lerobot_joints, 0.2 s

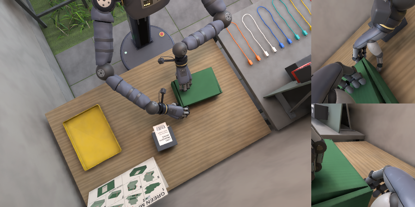R joints 54 32 -60 66 103 -41 -24, 653 -93 43, -7 51 -86, 80 55 26, 49, tips 15 13 124, 21 75 124, 4 80 125, -13 80 122, -28 83 109. L joints 64 15 -76 103 28 -86 67, 533 -50 107, 8 -1 -100, -97 22 -8, 59, tips 15 -11 125, 21 -85 125, 4 -87 125, -12 -81 121, -27 -83 109. Torso joints 675. Base. Camera 718 -302 1174, -14 7 -99, 48 88 0
{"right_j1.pos": 54.1, "right_j2.pos": 31.8, "right_j3.pos": -60.3, "right_j4.pos": 65.7, "right_j5.pos": 103.4, "right_j6.pos": -40.9, "right_j7.pos": -23.8, "right_grip.pos": 51, "right_thumb_x.pos": 14.9, "right_thumb_y.pos": 13.0, "right_thumb_z.pos": 124.2, "right_index_x.pos": 21.3, "right_index_y.pos": 74.8, "right_index_z.pos": 124.3, "right_middle_x.pos": 4.1, "right_middle_y.pos": 80.1, "right_middle_z.pos": 125.3, "right_ring_x.pos": -13.0, "right_ring_y.pos": 80.4, "right_ring_z.pos": 121.6, "right_little_x.pos": -27.5, "right_little_y.pos": 83.1, "right_little_z.pos": 109.3, "left_j1.pos": 64.0, "left_j2.pos": 14.9, "left_j3.pos": -75.8, "left_j4.pos": 103.2, "left_j5.pos": 28.0, "left_j6.pos": -86.1, "left_j7.pos": 66.9, "left_grip.pos": 62, "left_thumb_x.pos": 15.3, "left_thumb_y.pos": -11.3, "left_thumb_z.pos": 124.5, "left_index_x.pos": 20.9, "left_index_y.pos": -84.6, "left_index_z.pos": 125.4, "left_middle_x.pos": 3.5, "left_middle_y.pos": -86.9, "left_middle_z.pos": 125.2, "left_ring_x.pos": -12.3, "left_ring_y.pos": -81.5, "left_ring_z.pos": 121.2, "left_little_x.pos": -27.2, "left_little_y.pos": -83.1, "left_little_z.pos": 109.2, "t1.pos": 675.0, "forward.pos": 0.0, "left.pos": 0.0, "turn_left.pos": 0.0}

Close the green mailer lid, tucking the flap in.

{"right_j1.pos": 54.1, "right_j2.pos": 31.8, "right_j3.pos": -60.3, "right_j4.pos": 65.7, "right_j5.pos": 103.5, "right_j6.pos": -41.0, "right_j7.pos": -23.9, "right_grip.pos": 52, "right_thumb_x.pos": 14.8, "right_thumb_y.pos": 12.9, "right_thumb_z.pos": 124.2, "right_index_x.pos": 21.3, "right_index_y.pos": 75.8, "right_index_z.pos": 124.3, "right_middle_x.pos": 4.1, "right_middle_y.pos": 80.1, "right_middle_z.pos": 125.3, "right_ring_x.pos": -13.0, "right_ring_y.pos": 80.6, "right_ring_z.pos": 121.7, "right_little_x.pos": -27.5, "right_little_y.pos": 83.0, "right_little_z.pos": 109.3, "left_j1.pos": 63.8, "left_j2.pos": 14.0, "left_j3.pos": -74.8, "left_j4.pos": 100.9, "left_j5.pos": 32.8, "left_j6.pos": -87.4, "left_j7.pos": 65.0, "left_grip.pos": 56, "left_thumb_x.pos": 15.3, "left_thumb_y.pos": -14.3, "left_thumb_z.pos": 124.5, "left_index_x.pos": 20.9, "left_index_y.pos": -81.6, "left_index_z.pos": 125.4, "left_middle_x.pos": 3.6, "left_middle_y.pos": -82.9, "left_middle_z.pos": 125.2, "left_ring_x.pos": -12.3, "left_ring_y.pos": -78.5, "left_ring_z.pos": 121.2, "left_little_x.pos": -27.2, "left_little_y.pos": -81.1, "left_little_z.pos": 109.2, "t1.pos": 675.0, "forward.pos": -0.1, "left.pos": 0.0, "turn_left.pos": 0.0}
